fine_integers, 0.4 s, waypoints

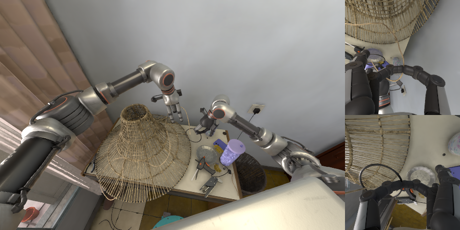R 494 -282 165, 1 29 -96, 13 -95 -29, 0, tips 0 -9 129, 23 78 145, 0 6 131, -23 78 145. L 593 -154 315, 20 -30 -93, 96 -15 25, 0, tips 0 9 129, 23 -77 145, 0 -3 131, -23 -78 145. Base. Head -14 45. Camera 129 -20 741, 69 -17 -71, -24 -97 0
49437,-28242,16487,-28376,-1855,-468,0,0,-944,12909,2303,7785,14514,0,566,13076,-2303,7784,14515,59315,-15382,31548,21462,17639,-487,0,0,919,12919,2303,-7750,14505,0,-296,13077,-2303,-7805,14511,0,0,0,-2442,7844

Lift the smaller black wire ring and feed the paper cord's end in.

49740,-28719,17128,-28374,-1853,-471,0,0,794,11508,2303,7775,14521,0,-2140,10672,-2303,7774,14522,57719,-16150,27360,21436,17615,-459,59,0,276,12511,2303,-7797,14495,0,715,12422,-2303,-7776,14541,-4,3,-1,-2428,7837
